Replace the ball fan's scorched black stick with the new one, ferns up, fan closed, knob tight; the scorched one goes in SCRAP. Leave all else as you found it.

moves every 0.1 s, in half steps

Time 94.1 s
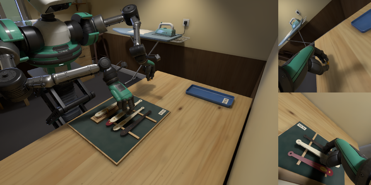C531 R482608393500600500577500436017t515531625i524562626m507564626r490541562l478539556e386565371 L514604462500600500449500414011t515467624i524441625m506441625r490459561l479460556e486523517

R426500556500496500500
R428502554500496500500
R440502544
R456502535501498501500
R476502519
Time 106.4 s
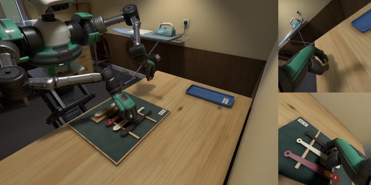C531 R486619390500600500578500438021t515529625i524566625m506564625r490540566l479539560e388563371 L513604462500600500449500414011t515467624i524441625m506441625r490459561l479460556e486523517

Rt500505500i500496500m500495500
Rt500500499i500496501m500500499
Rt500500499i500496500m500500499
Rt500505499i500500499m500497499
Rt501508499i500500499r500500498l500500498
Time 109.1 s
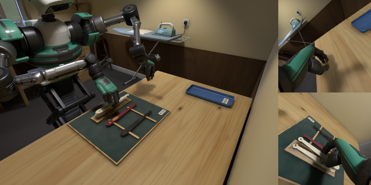C531 R465609406500600500579500439017t515531625i523563626m507562626r490541562l479539556e379561366 L513604462500600500449500414011t515467624i524441625m506441625r490459561l479460556e486523517

hold
R494500505499498501500
R491500511497498503500
R486500515497496503500
R486498515497496503500
R490502509497496503500
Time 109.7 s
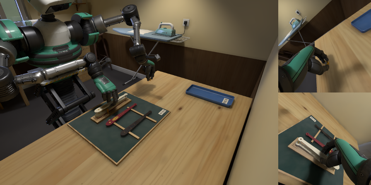C531 R463609408498600498581500441017t515531625i523563626m507562626r490541562l479539556e380561366 L513604462500600500449500414011t515467624i524441625m506441625r490459561l479460556e486523517

R494504505
R499508501
R499508501
R500506500
R499504499
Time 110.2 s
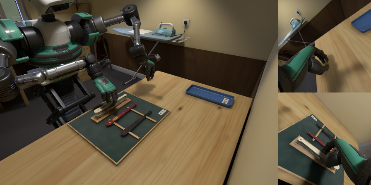C531 R462610409497600497581501442017t515531625i523563626m507562626r490541562l479539556e380562366 L513604462500600500449500414011t515467624i524441625m506441625r490459561l479460556e486523517

R499502499
R500502500
R501502501
R501504501
hold
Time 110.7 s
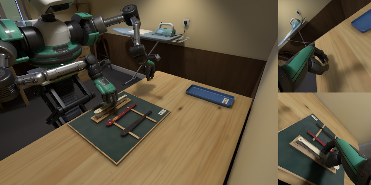C531 R462611409497600497581501442017t515531625i523563626m507562626r490541562l479539556e380562366 L513604462500600500449500414011t515467624i524441625m506441625r490459561l479460556e486523517

R500502500500498500500
R499502499
R500502497500498500500
R501502499
R501504499500498500500
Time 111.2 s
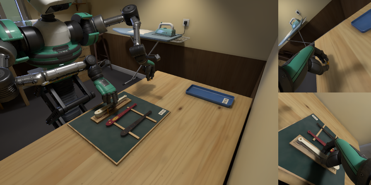C531 R463612408497600497582501443017t515531625i523563626m507562626r490541562l479539556e380562366 L513604462500600500449500414011t515467624i524441625m506441625r490459561l479460556e486523517

R500506500
R500508500
hold
hold
R499500501
hold
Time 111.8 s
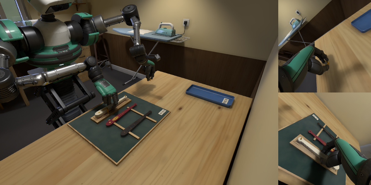C531 R463613408497600497582501443017t515531625i523563626m507562626r490541562l479539556e379563366 L513604462500600500449500414011t515467624i524441625m506441625r490459561l479460556e486523517

hold
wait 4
Rt500502499i500499499m500498499
Rt499500500i500499500m500499500
Rt500499500i500501500m500501500
Rt500499500i500502500m500502500
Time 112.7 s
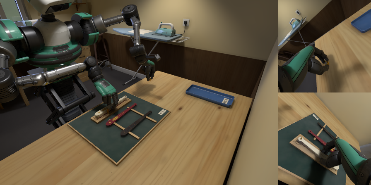C531 R463613408497600497582501443019t515529625i523563626m507563626r490541562l479539556e379563366 L513604462500600500449500414011t515467624i524441625m506441625r490459561l479460556e486523517

Rt500498500i500503500m500503500
Rt500497500i500504500m500503500
Rt500496500i500504500m500505500r500500502l500500501
Ri500502500m500503499l500500502
hold
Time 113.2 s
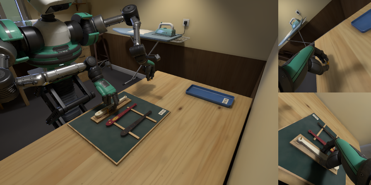C531 R463613408497600497582501443028t515525625i523568625m507568625r490541564l479539558e379563366 L513604462500600500449500414011t515467624i524441625m506441625r490459561l479460556e486523517

Rr500500502l500500502
R500492500t500498500i500502500m500502500
R500480500
R506474495i500503500m499503500r500499501
R516476485501502499500
R535486471501504499500m500501500
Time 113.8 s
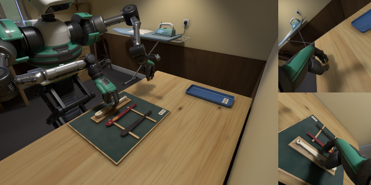C531 R464610407497600497582501443033t515524625i523571626m506571625r490540566l479539559e380561366 L513604462500600500449500414011t515467624i524441625m506441625r490459561l479460556e486523517

R553498457503506497500
R559510452504508496500e514508512
R552518456
R534524472502504496500
R515530487
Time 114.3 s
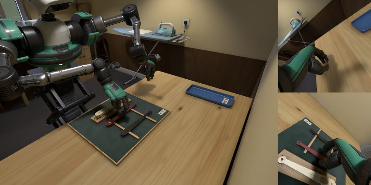C531 R476612398499600500579501439033t515523625i523571626m507571625r490540566l479539559e383562368 L513604462500600500449500414011t515467624i524441625m506441625r490459561l479460556e486523517

R503526497
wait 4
R500500500
hold
hold
hold
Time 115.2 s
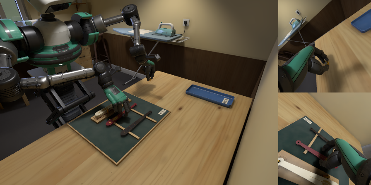C531 R477615397500600500579500439033t515523625i523571626m507571625r490540566l479539559e383563368 L513604462500600500449500414011t515467624i524441625m506441625r490459561l479460556e486523517

R499508501i500499500m500499500
R499516501t500501500i500498500m500498500
R499520501
R500514500
R500508500i500499500
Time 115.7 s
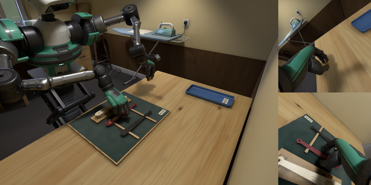C531 R477619397500600500579500439030t515524625i523569626m507569625r490540566l479539559e383564369 L513604462500600500449500414011t515467624i524441625m506441625r490459561l479460556e486523517

hold
hold
Rt500507500i500495500m500495500
hold
Rt500507499i500494500m500495500
Rt500507499i500494500m500495500
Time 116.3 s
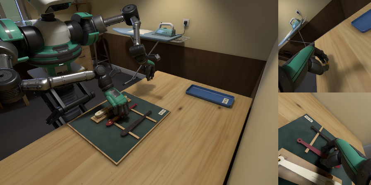C531 R477619397500600500579500439019t515530625i523563626m507564625r490540566l479539559e383565369 L513604462500600500449500414011t515467624i524441625m506441625r490459561l479460556e486523517

Rt500506500i500494500m500495500
Rt500502499i500499499m500499499
Rt501504499i500498499m500499499r500501499l500500499
Rt501504498r500500498l500500498
Rr500500497
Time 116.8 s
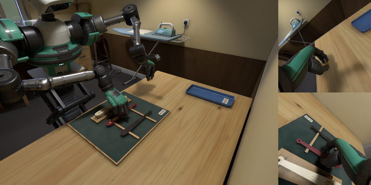C531 R477619397500600500579500439017t515531625i524562626m507563625r490540565l478539558e383565369 L513604462500600500449500414011t515467624i524441625m506441625r490459561l479460556e486523517

R500498500l501500498
R500494500
R500488500r499501498
R500480500
R500470500
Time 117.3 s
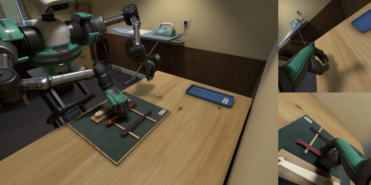C531 R477616397500600500579500439017t515531624i524562626m507563625r490541562l479539556e383564368 L513604462500600500449500414011t515467624i524441625m506441625r490459561l479460556e486523517

R496462504
R488456508
R475464520
R457478533
R448494541
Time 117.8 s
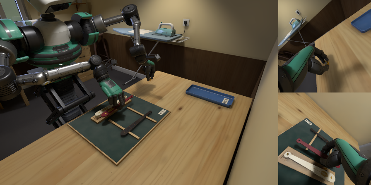C531 R471609402501600500579499439017t515531624i524562626m507563625r490541562l479539556e381561367 L513604462500600500449500414011t515467624i524441625m506441625r490459561l479460556e486523517

R454500536
R469500523
R487500509500502503500
hold
R501500501
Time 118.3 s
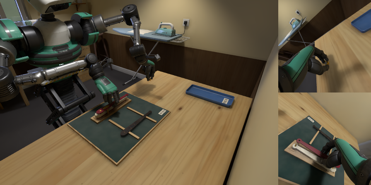C531 R465609406500600500578500438017t515531624i524562626m507563625r490541562l479539556e380561366 L513604462500600500449500414011t515467624i524441625m506441625r490459561l479460556e486523517

hold
hold
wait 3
R494498505
R490498509499502501500
R484500512499504501500
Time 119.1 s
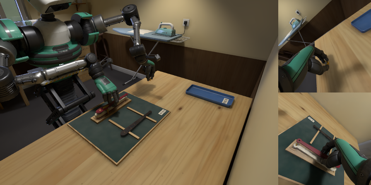C531 R464609407499600499578500438017t515531624i524562626m507563625r490541562l479539556e380561366 L513604462500600500449500414011t515467624i524441625m506441625r490459561l479460556e486523517

R485500513499504501500
R490502509
R494504505
R499508501
R499508501
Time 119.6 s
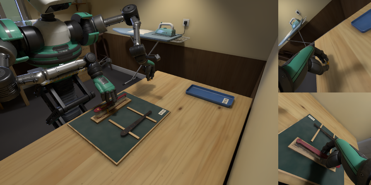C531 R462610409499600499577500436017t515531624i524562626m507563625r490541562l479539556e380562366 L513604462500600500449500414011t515467624i524441625m506441625r490459561l479460556e486523517

R500506500
R499504499
hold
R500502500
R501502501
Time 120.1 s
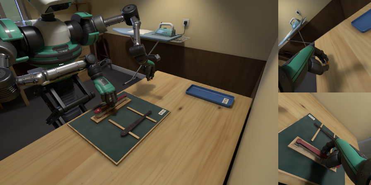C531 R462611408499600499577500436017t515531624i524562626m507563625r490541562l479539556e380562366 L513604462500600500449500414011t515467624i524441625m506441625r490459561l479460556e486523517

R501504501
hold
R500502500
R499502499499498499500
R500504497
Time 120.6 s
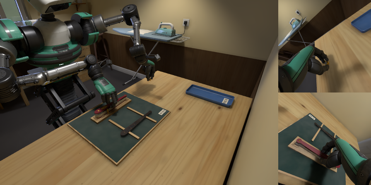C531 R462612408499600499577500437017t515531624i524562626m507563625r490541562l479539556e380563367 L513604462500600500449500414011t515467624i524441625m506441625r490459561l479460556e486523517

R500504497500498500500
hold
R500502500
R501502501
hold
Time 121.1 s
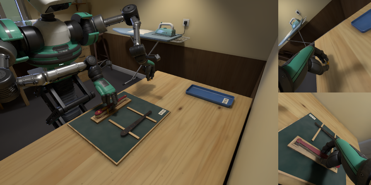C531 R463613408499600499578500437017t515531624i524562626m507563625r490541562l479539556e380563366 L513604462500600500449500414011t515467624i524441625m506441625r490459561l479460556e486523517

R499502501
hold
hold
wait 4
Rt500502500i500499500m500499500 Lm501502500
Rt500501500i500499500m500499500
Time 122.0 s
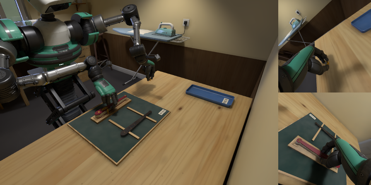C531 R462613408499600499578500437017t515531624i524562626m507563625r490541562l479539556e380563367 L513604462500600500449500414011t515467624i524441625m506441625r490459561l479460556e486523517

Rt500499500i500501500m500501500 Lm501502499l500500499
Rt500498500i500502500m500502500 Lr500500499
Rt500498500i500503500m500503500 Lm500501499
R500498500t500497500i500503500m500503500
Rt500497500i500504500m500503500r500500502l500500501
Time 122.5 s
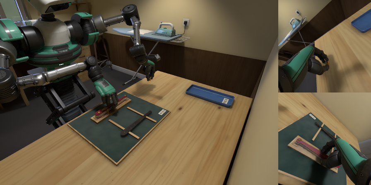C531 R462613408499600499578500437023t515528625i524565626m507566626r490541562l479539556e380563367 L513604462500600500449500414011t515467624i524441625m507441625r490459560l478460555e486523517

Rl500500502
Rr500500502
Rr500500502l500500502
R500492500t500498500i499502500m499501500r500500502
R500478500
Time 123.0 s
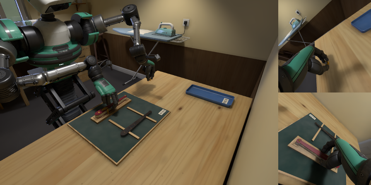C531 R463612408499600499578500437029t515525624i524569626m506569626r490541565l478539559e380563366 L513604462500600500449500414011t515467624i524441625m507441625r490459560l478460555e486523517

R499466499500496500500t500498500m500502500
R496464496500492500500e492490491
R492474491500484500500t500501500i500498500m500498500e479492486
R488486487500474500500e464494481
R485494481500466500500m500499500
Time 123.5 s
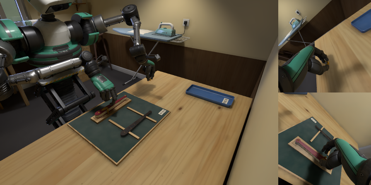C531 R461606406499600498586500448028t515525624i523568626m506568626r490541565l478539559e376560364 L514604462500600500449500414011t515467624i524441625m507441625r490459560l478460555e486523517

R483500481500462500500t501506499i500496499m500498499r500500499l501500499
R483502481501462499500t500502500m500497500r500500501l501500501 L490500492
R484500482501462499500t500504500i500496500m500495500 L478500479
R485500481501462499500t500502500i500498500m500498500r500499500l501500500 L461500460
R484500479501462499500t500501500m500498500r500499500l500499500 L445500442e496494445
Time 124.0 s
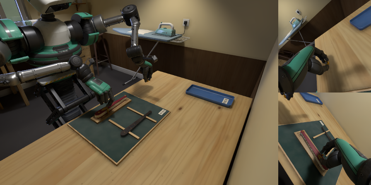C531 R457606402500600499598500479019t515530624i523564625m506564625r490540566l479539559e363558359 L508604457500600500449500414011t515467624i524441625m507441625r490459560l478460555e486523514

R483500481501462501500t500504500i500495500m500495500l500499500 L433500429
R483500481501462501500l500500501 L426500424
R483500481501462501500t500504500i500495500m500494500l500501500 L425502423
R484500479501464499500t500504500i500495500m500495500 L425502423e481506420
R487502482501468499500t500504500i500495500m500494500 L426502424e477506421
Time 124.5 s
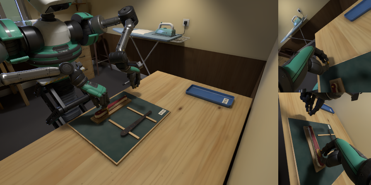C531 R453606397500600500599500511007t515535624i523557626m506556626r490540566l479539560e353555357 L490605438500600500449500414011t515467624i524441625m507441625r490459560l478460555e483524495

R489508485501474499500t500504500i500494500m500494500 L429500427e473504425
R493510493500484500500t500504500i500494500m500495500 L441504440
R497506497t500504500 L458506457
Rt500504500 L477508478
R499500501500500500500
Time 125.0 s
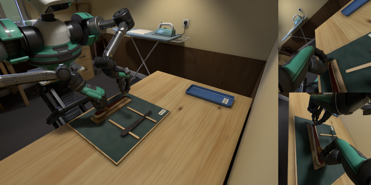C531 R452608395500600500598500521000t515540625i524551626m506551626r490540566l479539560e350555356 L478606427500600501449500414011t515467624i524441625m507441625r490459560l478460555e478526481

Rt500504499i499497499m500498499r500501499l500500499 L499500499
Ri500498499r500501498l500500498 L500498500
Rr500501498
Rr500500498l501500498
Rt500504499i499498499m500498499r500500498l501500498
Rr500500498
R500502500r500501498l500501498
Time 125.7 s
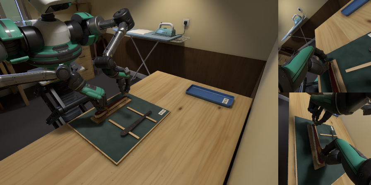C531 R452608395500600500598500521000t515541624i524550625m507550626r490540562l479539556e350555356 L478606426500600500449500414011t515467624i524441625m507441625r490459560l478460555e478526481

hold
Rt500503499
Lt502496499
hold
hold
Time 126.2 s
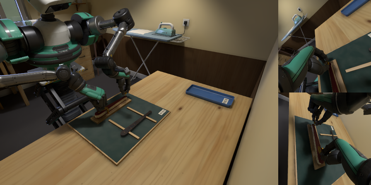C531 R452608395500600500598500521000t515541624i524550625m507550626r490541561l478540555e350555356 L478606426500600500449500414011t516467624i524441625m507441625r490459560l478460555e478526481

hold
Rr500500499
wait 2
L499508501t500492498i498504499m500503499
L499514501t500490497i498505499m500504499r500499498l500499498
L499516501t500490497i498506499r500499497
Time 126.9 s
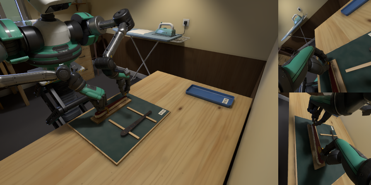C531 R452608395500600500598500521000t515541624i524550625m507550626r490541561l478540555e350555356 L478608427500600500449500414010t516466624i524441626m507441625r490459560l478459554e478527481

L500510500i499507498l501499498
L500508500t501492498i499506498r500499498l500499498
L499506501t501494498i499505498l500500499
Lt501495499i499504499m500503499
L499502501499508499500t500496499m500502499r500500501l501501501
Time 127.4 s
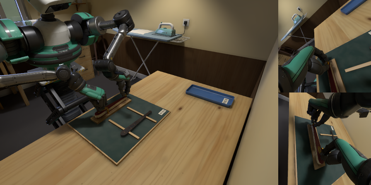C531 R452608395500600500598500521000t515541624i524550625m507550626r490541560l478540555e350555356 L478610427500600500449500414010t516466624i524441626m507442625r490457557l478458552e478528480

L500502500500542500500r500501502l501501502
L500500500500582500500i500503499m500501500e507470529
L499500501501606501500t500496499r500501502l500501502
L498500504501614501500t500497499e516462556
L500502503501614501500r500500502
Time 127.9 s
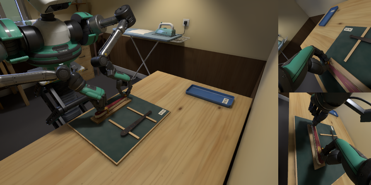C531 R452608395500600500598500521000t515541624i524550625m507550626r490541560l478540555e350555356 L478609427500600500407500463010t516467624i524441626m507442626r490459560l478460554e480522488

L500502503500612503500l501500501e517472582
L497502503500612503500e523498597
L496502501500612503500t500495499e529530616
L496500501500612503500i499504499m499502499e529554630
L499502501500612503500t500495499r499500499l500500499e515558624
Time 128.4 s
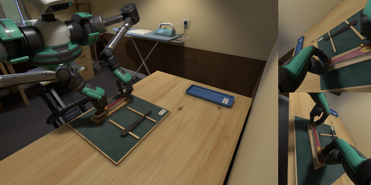C531 R452608395500600500598500521000t515541624i524550625m507550626r490541560l478540555e350555356 L478609427500600501417499555010t515466624i524441626m507441626r490458561l479460555e486523513

L499502501500608503500e503544605
L499502501500604503500t500496499
L499502501500592503500
R499502501 L500502503500578503500i499503499
L501500501500566503500
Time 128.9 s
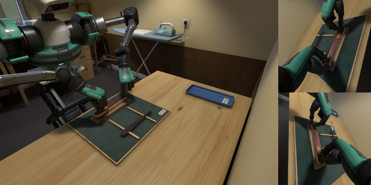C531 R452608395500600500598500521000t515541624i524550625m507550626r490541560l478540555e350555356 L478609428500600501485499599010t515467624i524442626m506442625r490459560l479460554e485527529

L503500500499564501500
L503502500499566501500
L501500501499568501500
L500500500500572503500
L503500500501588501500
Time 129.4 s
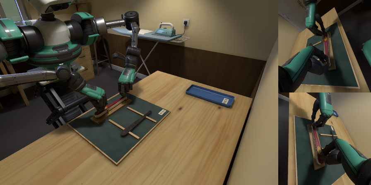C531 R452608395500600500598500521000t515541624i524550625m507550626r490541560l478540555e350555356 L479609428500600500540500592010t515467624i524442626m506442625r490459560l479460554e487534528

L501500499501604501500
L501498499499612501500e508530417
L500498497499614501500
L501498499500614500500
L500500497501612501500e489510392
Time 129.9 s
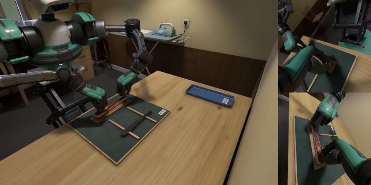C531 R452608395500600500598500521000t515541624i524550625m507550626r490541560l478540555e350555356 L479609427500600500597500523010t516467624i524442626m506442625r490459560l479460554e488542509

L501500499501612501500
L501498499501612499500e477500400
L501498499501614499500
L501498499501614499500e470488425
L500500500501614499500
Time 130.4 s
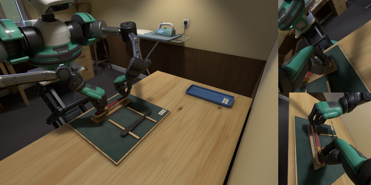C531 R452608395500600500598500521000t515541624i524550625m507550626r490541560l478540555e350555356 L479609427499600499581501441010t516467624i524442626m506442625r490459560l479460554e483542486

L501498499500606497500t499497499i500502499m500501500e478478455
L501500499500570497500t500499500i500501500
L501498499502530496500t500501500i500499500m500499500
Lt500502500m500499500
Lt500502500i499498500m500498500
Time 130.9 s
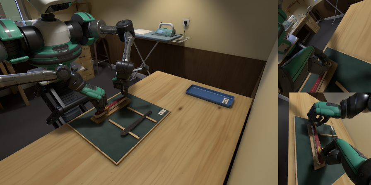C531 R452608395500600500598500521000t515541624i524550625m507550626r490541560l478540555e350555356 L478609427500600500533500406012t516468624i524440626m506441626r490459560l479460554e479539480

Lt500503500i500498500m500497500
L501500501t500505500i500494500m500494500r500500501l500500501
Lt499503500r500501503l500500502
Lr500502503l500500503
Lr500501503l500500502
